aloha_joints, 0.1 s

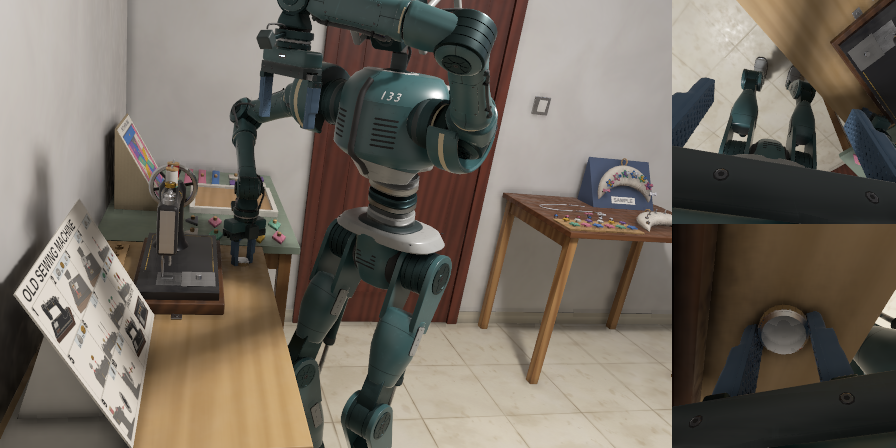R joints -16 73 -41 128 -145 62 -28, 186 -313 13, 0 0 -100, -100 9 0, 38. L joints 126 20 -98 90 -56 95 -111, 414 44 486, 0 0 -100, 0 -100 0, 110. Torso joints 455. Base. Camera 1144 810 641, -73 -61 -32, -67 73 13
[2.206, 0.347, -1.707, 1.562, -0.977, 1.666, -1.939, 1.00, -0.280, 1.274, -0.716, 2.233, -2.525, 1.088, -0.490, 0.35, 0.455, 0.000, 0.000, 0.000]

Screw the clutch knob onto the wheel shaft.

[2.206, 0.348, -1.707, 1.563, -0.977, 1.666, -1.939, 1.00, -0.284, 1.301, -0.705, 2.251, -2.497, 1.075, -0.480, 0.25, 0.455, 0.000, 0.000, 0.000]
